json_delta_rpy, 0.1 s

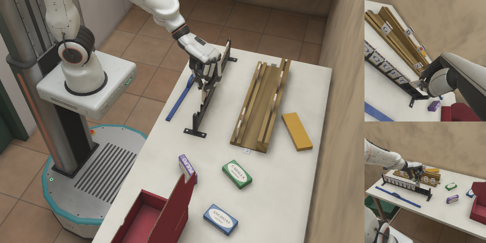R 531 94 152, 14 -33 -93, 98 15 9, 2, tips 21 54 176, 34 77 178, 8 77 178, -14 60 80, -31 59 73. Base. Camera 934 -836 1118, -31 58 -75, 89 45 -2

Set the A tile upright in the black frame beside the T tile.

{"arm": {"position": {"x": 0.1, "y": 0.3, "z": -1.8}, "grip": 0.00}}
